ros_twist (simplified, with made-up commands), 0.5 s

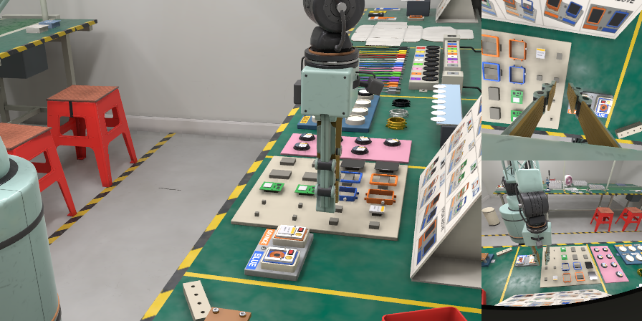R 273 -583 875, -1 1 -100, -100 0 1, 33. Camera -788 -753 1371, 89 28 -37, 28 -96 -4

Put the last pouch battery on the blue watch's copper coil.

twist: {linear: {x: 0.119, y: -0.120, z: -0.034}, angular: {x: 0.00, y: 0.00, z: 0.00}}
gripper: {position: 0.033}
